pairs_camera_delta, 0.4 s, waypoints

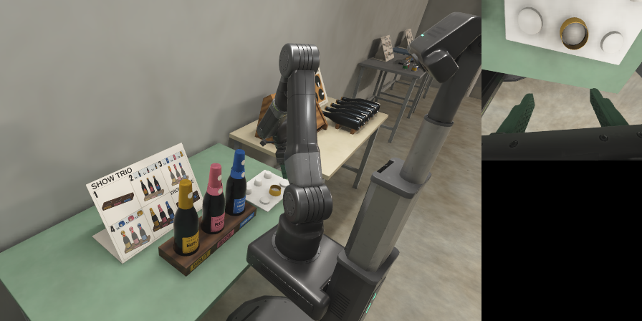R 207 48 1350, 21 88 42, 31 -47 83, 76. Base. Camera 1609, 9 -85 -52

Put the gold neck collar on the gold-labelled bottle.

position x=+3 y=+40 z=+62 rotation rx=+1.0 ry=-2.2 rz=+0.5 | base forward=+0 left=+0 turn_left=+0.0
